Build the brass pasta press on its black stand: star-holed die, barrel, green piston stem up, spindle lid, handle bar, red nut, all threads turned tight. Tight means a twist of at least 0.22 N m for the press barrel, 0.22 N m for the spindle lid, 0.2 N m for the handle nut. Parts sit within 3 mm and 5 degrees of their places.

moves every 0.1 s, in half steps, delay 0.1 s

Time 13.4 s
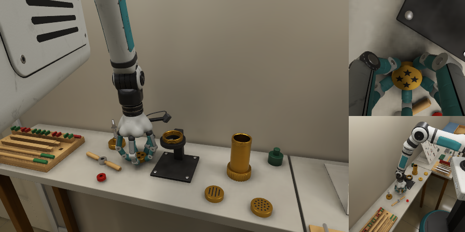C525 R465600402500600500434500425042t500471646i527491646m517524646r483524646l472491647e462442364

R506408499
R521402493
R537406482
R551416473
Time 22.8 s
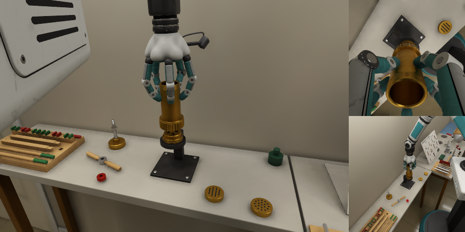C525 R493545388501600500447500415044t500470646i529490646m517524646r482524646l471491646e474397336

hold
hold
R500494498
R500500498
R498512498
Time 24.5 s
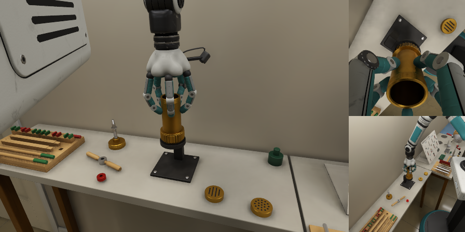C525 R493554387500600500436500423044t500470646i529490646m518524646r483524646l472491646e476402341

R500496500500604502500
R500496498500606500500
R500496498500606500500
R500496498500606500500
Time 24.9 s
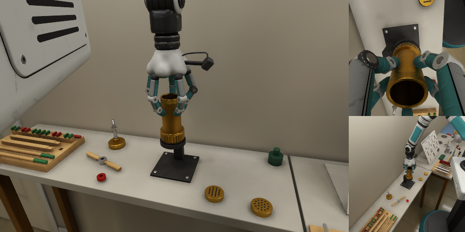C525 R493554387500600500400500491044t500470646i529490646m518524646r483524646l472491646e477402341

R500496498500604500500
R498496498502604500500i471512483m484475484r515477485l527506485
R498496498502604500500
R498496498500604500500
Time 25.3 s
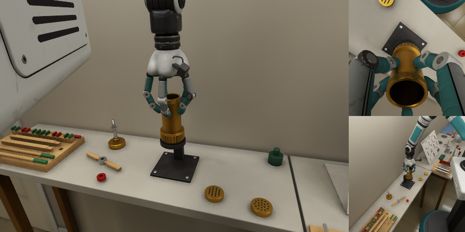C525 R493554387500600500424500565044t500470646i529490646m518524646r483524646l472491646e477402341

R498496498500604500500
R498496498500604500500
R498496498500604500500
R498496498500604500500
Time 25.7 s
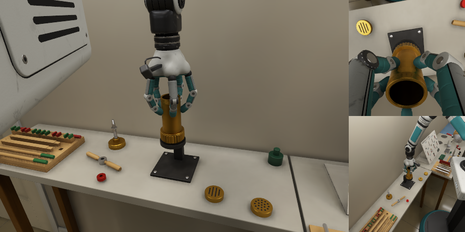C525 R494554387500600500494500600044t500469646i529490646m518524646r482524646l472490646e477402341

R498496498500604500500
R498496498500604500500
R498496498500604500500
R498496498500604500500
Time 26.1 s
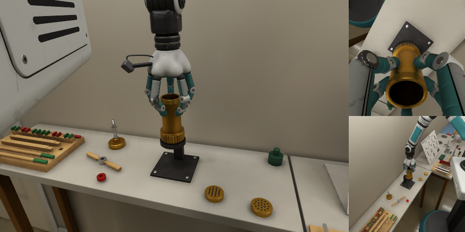C525 R494554387500600500567500574044t500470646i529491646m518524646r482524646l471490646e477402341

R498496498500604500500
R498496498500604500500
R498496498500604500500
R498496498500604500500
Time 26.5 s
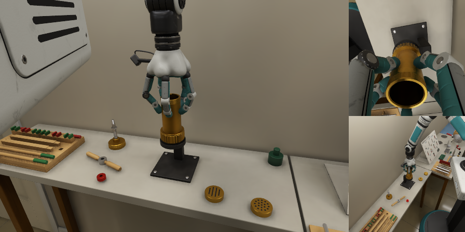C525 R494554387500600500600500504044t500470646i529491646m518524646r482524646l472491646e477402341

R498496500500604500500r517478486l528507485
R498496500500604500500
R498496500500604500500
R498496500500604500500
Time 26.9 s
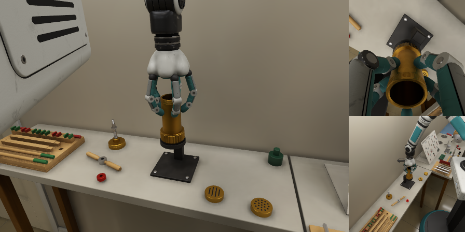C525 R494554387500600500572500431044t500470646i529491646m518524646r482524646l472491646e477402341

R498496500500604500500
R498496500500604500500
R498494500500576500500
R498494500502534500500
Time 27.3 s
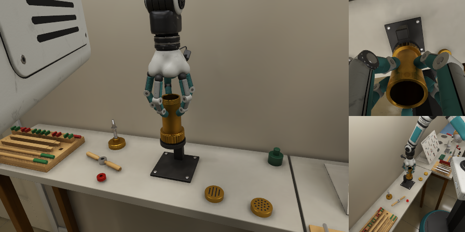C525 R493554387500600500511500401044t500470646i529491646m518524646r483524646l472491646e477403341

hold
hold
R498500500500498500500t500515494i479508490m489481490r512483491l520505491
R498500500500496500500t500504499i493503498m496494498r504495498l506501498
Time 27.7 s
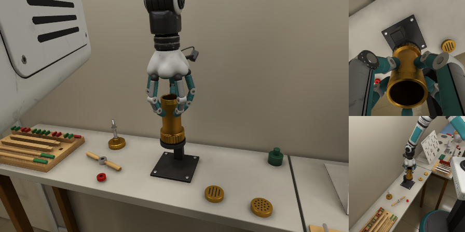C525 R493554387500600500486500401044t500470646i529491646m518524646r483524646l472491646e476402341

R498498500500490500500t500499500i500500501m500500501r500500501l499500500
R500500500500480500500i500499500m500500499r500501500
R500500498500452500500t500499499i500499499m500500499r500500499
R500500498500422502500t500499500i500499499m500499499r500500499l499500500
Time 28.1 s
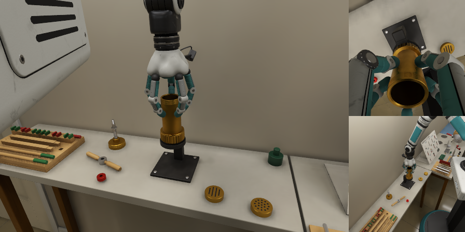C525 R493554387500600500498500400049t500468646i531490647m519527647r481526647l470490646e476403341

R500498498500404502500t500496500i502499499m502501500r499502499l497499500
R502498498500398500500t500494500i506498499m504504499r497506499l493498500
R500498498500396500500t500495501i506498500m504505500r496506500l494498500
R500498498500396500500m502503500
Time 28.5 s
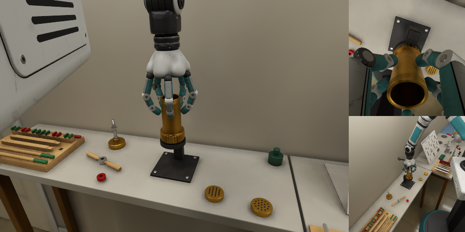C525 R493554388500600500565499424057t500464646i534489646m522529646r479529646l466489646e476403341

R500498498500396500500t500498500r499501500
R502498498500396502500t500499500r500500501
R501498496500396502500
R500498498500396500500
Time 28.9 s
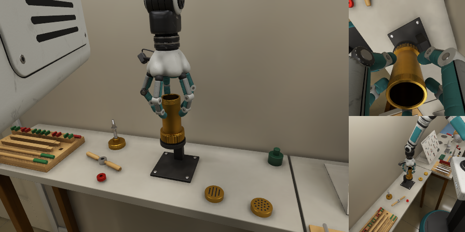C525 R493554388500600500600500494062t500461646i537488647m523531646r477532647l463488646e476403341

R500498498500396500500
R500500498500398500500
R502500498500398500500
R500498498500396500500
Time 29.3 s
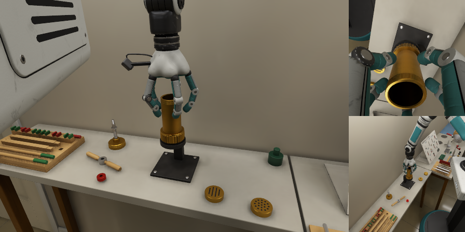C525 R493554388500600500574500567062t500461647i537488647m523531646r477532647l463488646e476403341

R500496498500396500500
R500498498500396500500
R502498498500396500500
R502498498500396500500
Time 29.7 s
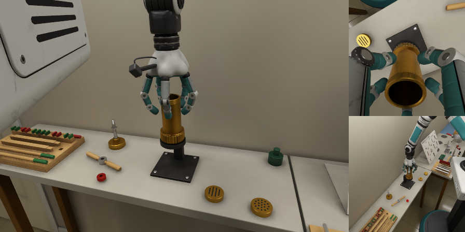C525 R493554388500600500514500599062t500461647i537488647m523531646r477532647l463488646e476402341

R500498498500396500500
R500498498500396500500
R500498498500398500500
R500498498500398500500
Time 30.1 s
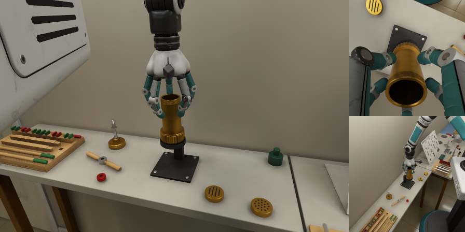C525 R493554388500600500431500572062t500461647i537488647m523531646r477532647l463488646e476402341

R500498498500396500500
R502498498500396500500
R502498498500396500500
R500500498500396500500
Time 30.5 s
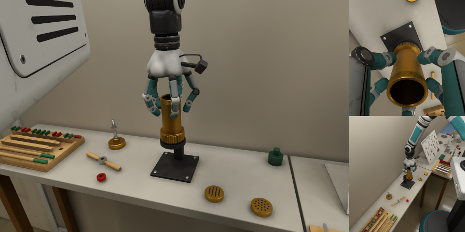C525 R494554388500600500400500501062t500461647i537488647m523531646r477532647l463488646e477402341

R500500498500396500500
R500498498500396500500
R502498498500398500500
R502498498500428500500
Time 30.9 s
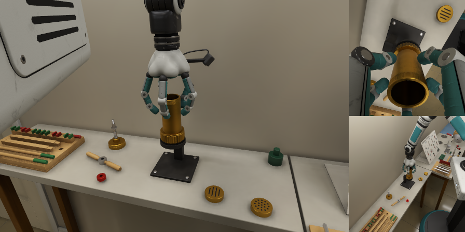C525 R493554388500600500429500429062t500461647i537488647m523531646r477532647l463488646e476403341

R500498498
R500498498500494500500
hold
hold
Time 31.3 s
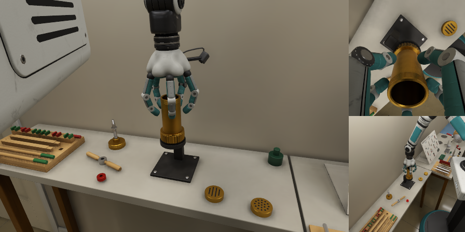C525 R493554388500600499447500415062t500461647i537488647m523531646r477532647l463488646e476403341

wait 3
R502498498
hold
hold
Ri499500500r501498499
Rt500504500i496501500m498497500r503496499l503501500
Rt500508500i493502500m496494500r505493500l507502500
Rt500510500i490503500m494492500r506492500l510503500
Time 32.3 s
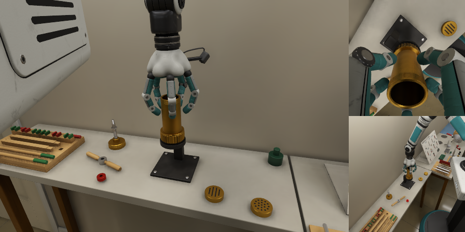C525 R494554387500600499447500415058t500463647i535488647m522530646r479530646l465489646e477403341

Rt500502499i496501499m498497499r502497499l503501499
Rt500505498i491503497m495493497r505493497l508502497
Rt500510495i486505493m491488493r509487492l514504493
Rt500512495i484506493m490486493r510485492l516505493
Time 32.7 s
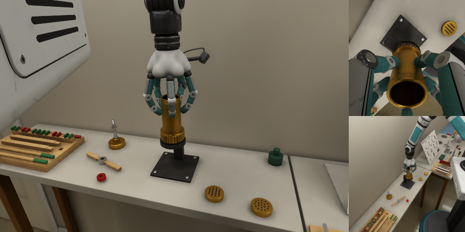C525 R494554387500600499447500415047t500469646i530490646m519525646r482526646l470490646e477403341

R502498498502502500500m490487493
R502498498502532500500i485505493
R500498498500574500500
R500498498500598500500
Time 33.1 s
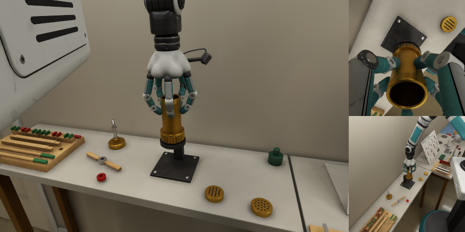C525 R494554387500600500433500426045t500470645i529491646m518525645r482525646l471491645e477403341

R500498498500604500500
R500498498500604500500
R500498500500604500500
R500498500502604500500
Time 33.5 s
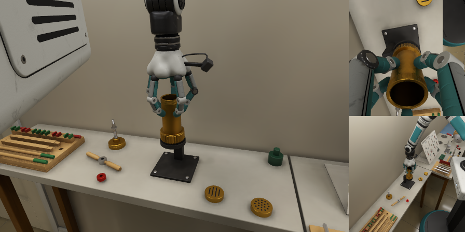C525 R494555387500600499400500496045t500470646i529490646m518525645r482525646l471491645e477403341

R500498500502604500500
R500498500500604500500
R500498500500604500500
R500498500500604500500
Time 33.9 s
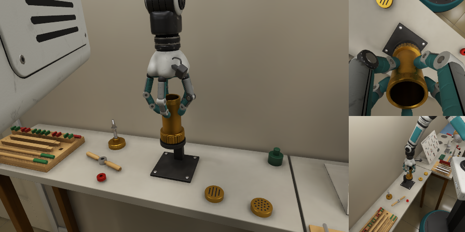C525 R494555387500600500421500561045t500469646i529490646m519525645r482525646l471491645e477403341

R500498500500604500500
R500498500502604500500
R500498500502604500500
R502498500500604500500
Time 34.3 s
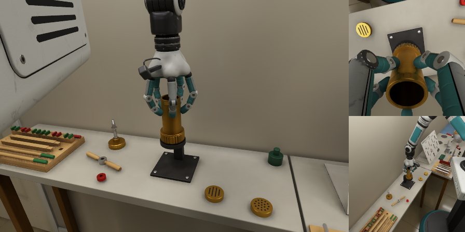C525 R494555387500600500498500600045t500469646i529490646m519524645r482525646l471490645e477403341

R502498500500604500500
R500498500500604500500
R500498500500604500500
R502498500500604500500
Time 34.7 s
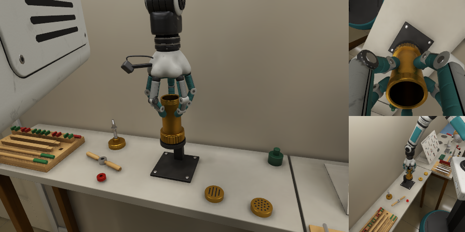C525 R494555387500600499570501571045t500469646i529490646m518524645r482525646l471490645e477403341

R502498500502604498500
R502498500502604498500i485505493m490489494r509488493
R502498500500604500500
R502498500500604500500
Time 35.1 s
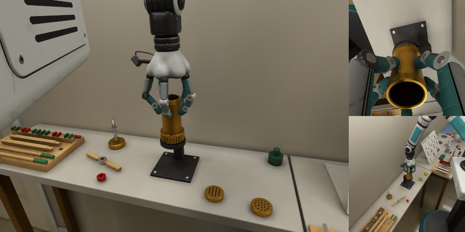C525 R494555387500600500600500500045t500469646i529490646m518524645r482525646l471490645e477403341

R502498500500604500500
R502496498500604500500
R502498498500604500500
R502498498500604498500
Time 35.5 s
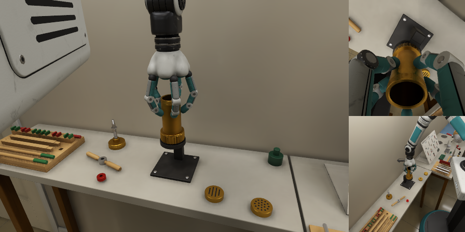C525 R494555387500600500569500428045t500469646i529490645m518525645r482525645l471491646e477403341

R502496498500604498500
R500498498502604500500
R502498498502588500500
R502496498500546500500
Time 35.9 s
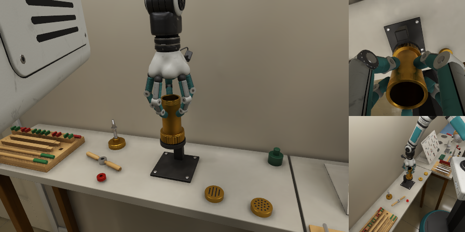C525 R494555387500600500499500400045t500470646i529490645m518525645r482525645l471491646e477403341

hold
R500498500500502500500
hold
hold
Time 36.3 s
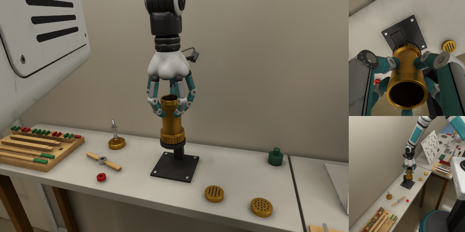C525 R494555387500600500486500401045t500470645i529491645m518525645r482525645l471491645e477403341

R502496498500498500500t500506498i491502497m494492497r506492497l510502497
R502496498500496500500t500501500i498500500m499499500r501499500l502500500
R500498498500492500500t500499500i501500500m501500500r500501500l499500500
R500498498500482500500m501500500
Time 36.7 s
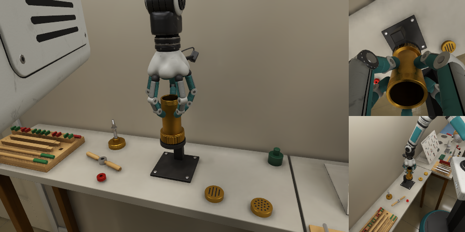C525 R494555387500600500488500401047t500469646i529490646m518526646r481526646l470490646e477403341

R500498498500452500500t500499499i500499499m501500499r500501499l499500499
R502498498500422500500i500499499m501500499
R502498498500406500500t500496500i504498500m502503500r498503500l496499500
R500500498500400500500m502503500r498504500l496499500
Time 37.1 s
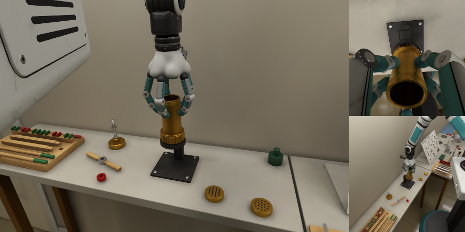C525 R494555387500600500532500405050t500467645i531490645m519527645r480527646l468490646e477403341

R500500498500398500500r498503500
R500498498500396500500t500498500i503499500m501502500l498499500
R500498498500396500500t500498501i502499501m501502501r499501501l498499501
R500498498500396500500t500498501i502500501m501502501
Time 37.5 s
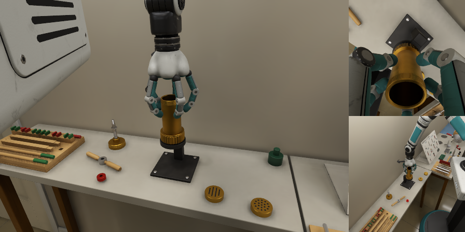C525 R494555388500600500590500456058t500464646i535488646m521530646r478530646l465489646e477403341

R502498498500396500500t500498501m501501501
R502498498500396502500i501500500
R499498496500396502500
R500498498500398500500
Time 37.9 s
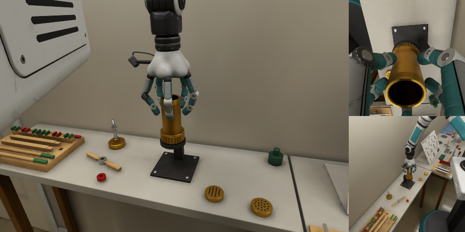C525 R494555387500600500594500533061t500462647i537488647m522531647r478531647l463488647e477403341

R500498498500396500500
R500500498500396500500
R502500498500396500500
R502498498500396500500
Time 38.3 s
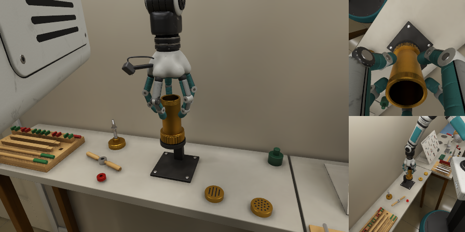C525 R494555387500600500542500591061t500461647i537488646m522531647r478531647l463488647e477403341

R500498498500398500500
R500498498500398500500
R500498498500396500500
R500498498500396500500
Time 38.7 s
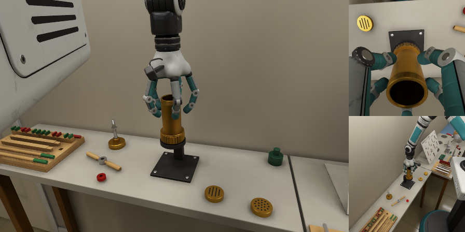C525 R494555387500600500474500597061t500461647i537488646m522531647r478531647l463488647e477403341

R500498498500396500500
R500498498500396500500
R500498498500396500500
R502498498500396500500
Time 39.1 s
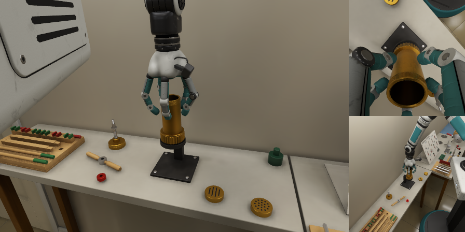C525 R494555387500600500408500540061t500461647i537488646m522531647r478531647l463488647e477403341

R502498498500396500500
R500498498500398500500
R500500498500398502500
R500500498500396502500
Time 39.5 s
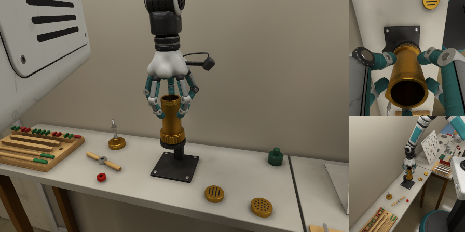C525 R494555387500600499407500463061t500461647i537488646m522531647r478531647l463488647e477403341

R502498498502398500500
R500498498502428500500
R500498498500470500500
hold
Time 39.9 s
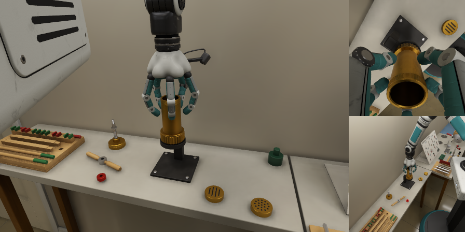C525 R494555387500600500446500416061t500461647i537488646m522531647r478531647l463488647e477403341

hold
Rt500501500m500499500r500499500l501500500
Rt500504500i496501500m497496500r502496500l504501500
Rt500508500i493502500m495494500r505494500l507503500
Rt500505500i490503500m497496500r503496500
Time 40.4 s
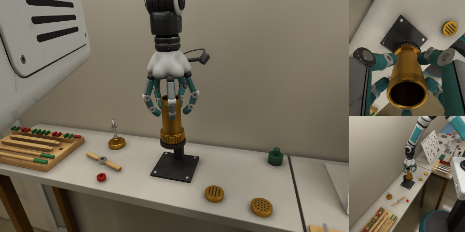C525 R494555387500600500447500415056t500464647i535489646m521529647r478529647l465488647e477403341

Rt500505500i495501500m497496500r503496500l505502500
Rt500505500i495502500m500499500r500499500l505501500
Rt500504499i495502498m497495498r504495498l505502498
Rt500508496i488504494m492489494r508489494l512504494
Rt500512494i482506491m488483491r512483491l518506491
